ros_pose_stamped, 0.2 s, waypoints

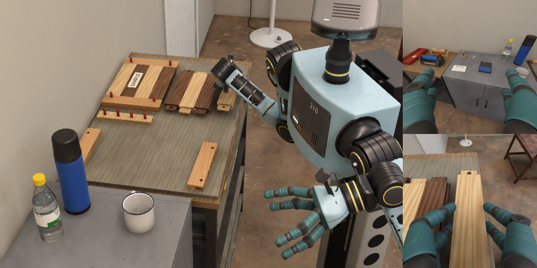R 75 -629 67, -39 -60 -70, -84 54 0, 43, tips 19 -30 131, 19 29 131, -19 31 131, -19 -31 131. L 386 374 407, 90 -24 -38, -27 -96 -4, 112, tips 19 66 131, 19 -66 131, -19 -66 131, -19 66 131. Base. Camera 783 1071 1222, -26 -75 -60, -94 33 -1
right_pose: {position: {x: 0.0745, y: -0.6291, z: 0.0673}, orientation: {x: 0.441, y: -0.808, z: 0.186, w: 0.343}}
right_gripper: {position: 0.0428}
right_thumb: {thumb_x: 0.0186, thumb_y: -0.0297, thumb_z: 0.1308}
right_index: {index_x: 0.0186, index_y: 0.0293, index_z: 0.1311}
right_middle: {middle_x: -0.0186, middle_y: 0.0314, middle_z: 0.1312}
right_ring: {ring_x: -0.0186, ring_y: -0.0314, ring_z: 0.1312}
left_pose: {position: {x: 0.3856, y: 0.3737, z: 0.4074}, orientation: {x: 0.820, y: -0.123, z: 0.555, w: 0.061}}
left_gripper: {position: 0.1117}
left_thumb: {thumb_x: 0.0186, thumb_y: 0.0661, thumb_z: 0.1310}
left_index: {index_x: 0.0186, index_y: -0.0661, index_z: 0.1310}
left_middle: {middle_x: -0.0186, middle_y: -0.0661, middle_z: 0.1310}
left_ring: {ring_x: -0.0186, ring_y: 0.0661, ring_z: 0.1310}
base: {forward: 0.0000, left: 0.0000, turn_left: 0.000}

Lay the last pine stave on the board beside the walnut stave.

right_pose: {position: {x: 0.0757, y: -0.6292, z: 0.0640}, orientation: {x: 0.441, y: -0.809, z: 0.185, w: 0.343}}
right_gripper: {position: 0.0432}
right_thumb: {thumb_x: 0.0186, thumb_y: -0.0299, thumb_z: 0.1308}
right_index: {index_x: 0.0186, index_y: 0.0297, index_z: 0.1306}
right_middle: {middle_x: -0.0186, middle_y: 0.0004, middle_z: 0.1212}
right_ring: {ring_x: -0.0186, ring_y: -0.0014, ring_z: 0.1222}
left_pose: {position: {x: 0.3856, y: 0.3738, z: 0.4074}, orientation: {x: 0.820, y: -0.123, z: 0.555, w: 0.061}}
base: {forward: 0.0000, left: -0.0001, turn_left: 0.000}
